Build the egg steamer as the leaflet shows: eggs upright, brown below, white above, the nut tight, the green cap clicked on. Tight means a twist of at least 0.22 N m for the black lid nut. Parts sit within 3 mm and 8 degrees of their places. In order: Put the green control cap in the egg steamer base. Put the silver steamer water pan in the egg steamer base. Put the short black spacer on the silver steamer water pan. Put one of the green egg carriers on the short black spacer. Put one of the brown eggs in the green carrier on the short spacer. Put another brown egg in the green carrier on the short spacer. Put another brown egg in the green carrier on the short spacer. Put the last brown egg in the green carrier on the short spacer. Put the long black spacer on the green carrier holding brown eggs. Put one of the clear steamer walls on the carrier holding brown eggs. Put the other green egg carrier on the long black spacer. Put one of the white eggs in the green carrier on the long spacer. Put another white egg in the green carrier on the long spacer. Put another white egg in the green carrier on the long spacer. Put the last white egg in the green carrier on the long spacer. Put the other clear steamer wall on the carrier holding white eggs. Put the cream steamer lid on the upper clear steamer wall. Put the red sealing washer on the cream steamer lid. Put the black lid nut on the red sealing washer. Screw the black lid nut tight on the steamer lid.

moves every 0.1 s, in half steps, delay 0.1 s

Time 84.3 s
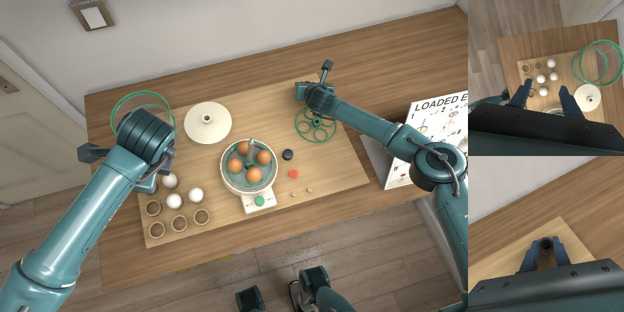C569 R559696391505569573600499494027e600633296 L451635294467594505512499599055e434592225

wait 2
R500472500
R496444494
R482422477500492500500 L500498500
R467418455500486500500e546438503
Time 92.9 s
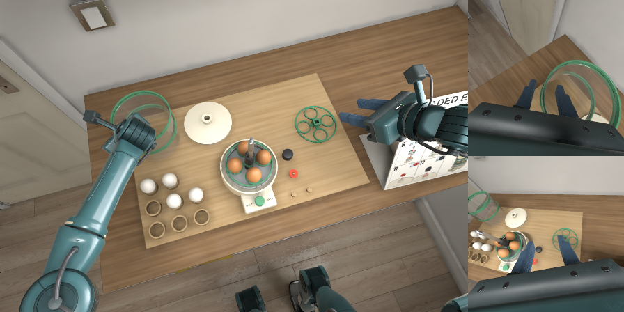C569 R563635330456570556579500561046e657602273 L420665331446576537556500583040e437608237

L500520500
L502506501
hold
hold
hold
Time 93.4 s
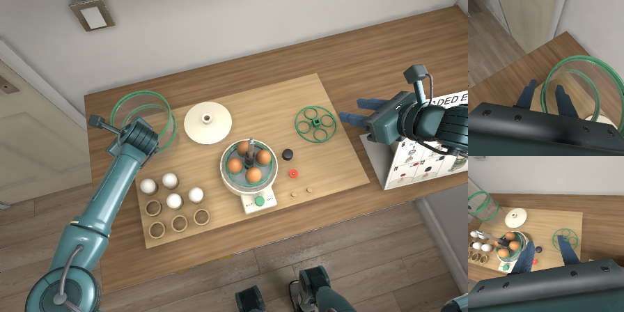C569 R563635330456570556579500561046e657602273 L420669331446576537556500583040e437610237

L500500500500500500460
hold
hold
hold
hold
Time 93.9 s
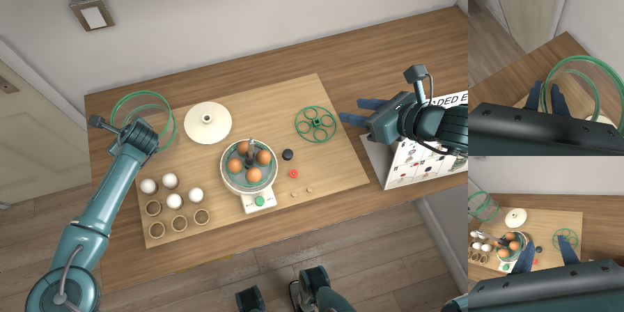C569 R563635330456570556579500561046e657602273 L420669331446576537556500583017e437610237

hold
hold
hold
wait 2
L500470500
